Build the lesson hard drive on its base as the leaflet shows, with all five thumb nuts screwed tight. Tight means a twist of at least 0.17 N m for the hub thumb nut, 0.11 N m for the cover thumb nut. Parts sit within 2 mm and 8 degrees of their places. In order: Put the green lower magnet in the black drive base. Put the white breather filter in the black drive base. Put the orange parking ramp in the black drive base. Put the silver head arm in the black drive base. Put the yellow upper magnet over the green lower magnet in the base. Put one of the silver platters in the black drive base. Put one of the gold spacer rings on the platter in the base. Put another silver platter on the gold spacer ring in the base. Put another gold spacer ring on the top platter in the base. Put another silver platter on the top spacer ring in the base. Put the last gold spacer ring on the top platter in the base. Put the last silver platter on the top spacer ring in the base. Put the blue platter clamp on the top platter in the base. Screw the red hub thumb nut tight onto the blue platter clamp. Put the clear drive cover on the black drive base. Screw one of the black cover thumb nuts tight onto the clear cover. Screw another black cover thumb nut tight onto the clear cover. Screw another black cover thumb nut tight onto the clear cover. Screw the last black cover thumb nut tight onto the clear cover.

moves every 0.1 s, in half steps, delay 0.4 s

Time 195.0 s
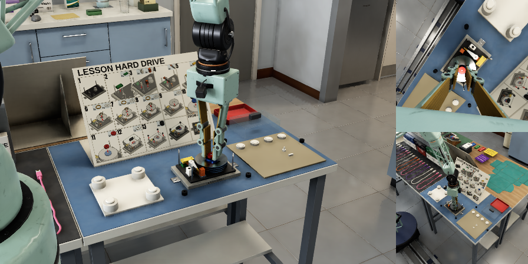C526 R509646525500600499425501566022e488453484

R500500500500586500500
R500500500500586500500
R500500500500586500500
R500500500502586500500
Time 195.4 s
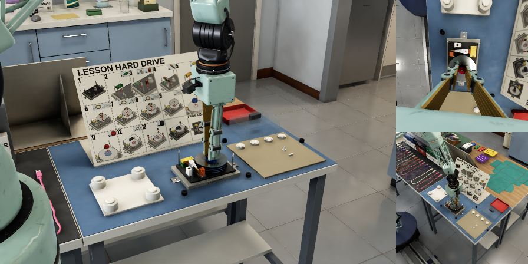C526 R509646525500600500477500597022e488453484

R500500500502586500490
R500500500500586500500
R500500500498586500500
R500500500500586500500
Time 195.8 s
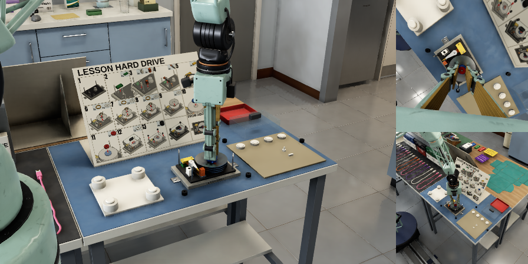C526 R509646525500600500529500596024e488453484

R500500500502586500500
R500500500500584500500
R500500500498560500500
R500498500500526500500
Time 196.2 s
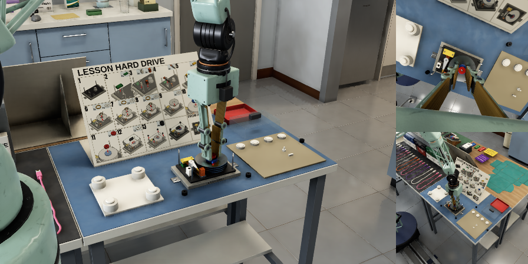C526 R509646525500600499579500561023e488453484

hold
hold
R500498500498498500514
R500498500498498500507
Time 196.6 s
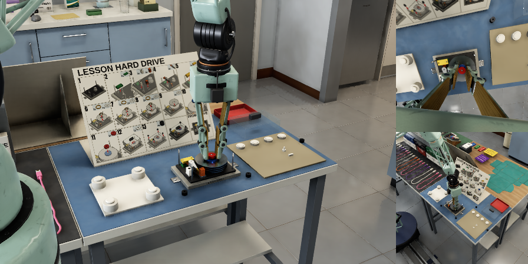C526 R509646525500600500599500515023e488453484

hold
hold
hold
R500490500
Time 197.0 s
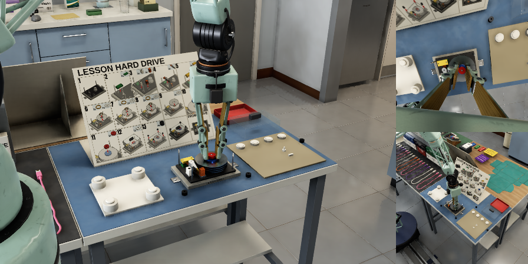C526 R509646525500600501599500515023e488453484

R500476502
R508464516500488500500
R520462536498472500500
R536470562498452500500
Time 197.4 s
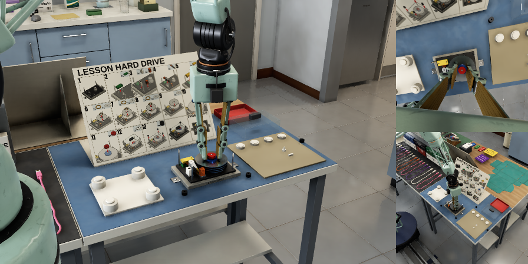C526 R509645525500600500599500516030e488452483

R546478582500436500500
R552488594500428500500
R554496598500426500500
R554500598502426498500
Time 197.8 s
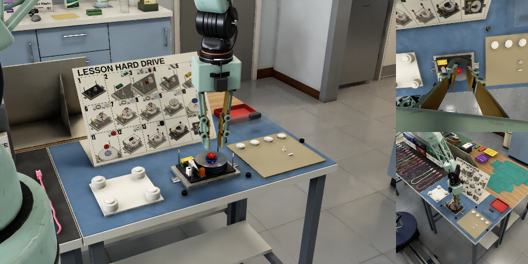C526 R513638532500600500594500534030e487450482

R556502596504424498500
R556500596504424498500
R556502598504424498500
R554504598506426498500
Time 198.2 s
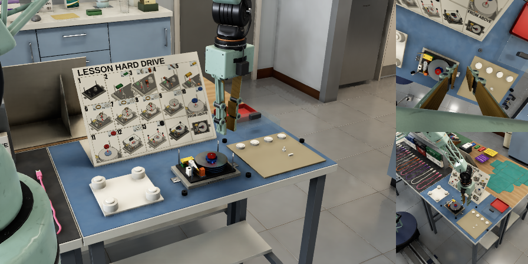C526 R523636552499600498564502577030e490460487

R554504598506426498500
R554502594506428498500
R552504592506430498500
R544506578506440498500
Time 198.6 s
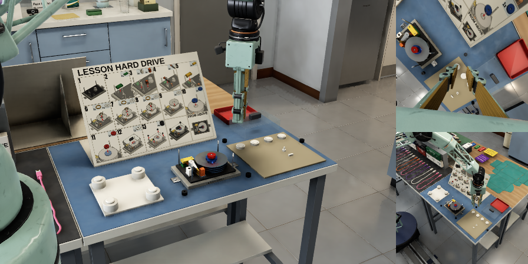C526 R534636572499600498514502599030e494476493

R536506564506452498500
R526504546506468498500
R518502530504480496500
R510504516504490496500
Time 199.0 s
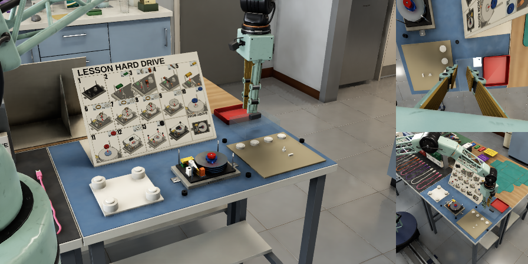C526 R544635590499600498465502594030e497497499

R502502506504496498500
hold
R500500500
hold
